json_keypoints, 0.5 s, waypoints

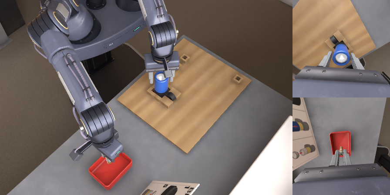R 617 -408 864, 0 0 -100, -99 -15 0, 13. L 499 -85 848, 0 0 -100, -57 -82 0, 60. Base. Camera 1027 -575 1844, -42 34 -84, 64 77 -2
{"right": {"points": [617.0, -407.4, 984.3, 633.3, -405.2, 864.3, 600.8, -410.2, 864.3]}, "left": {"points": [498.6, -85.6, 967.5, 475.9, -118.3, 847.4, 521.2, -52.4, 847.6]}, "base": [0.0, 0.0, 0.000]}

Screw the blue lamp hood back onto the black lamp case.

{"right": {"points": [616.9, -407.3, 984.4, 630.9, -405.5, 864.4, 603.1, -409.8, 864.4]}, "left": {"points": [498.5, -85.7, 966.6, 477.3, -106.0, 846.5, 519.6, -64.5, 846.7]}, "base": [0.1, 0.0, 0.000]}
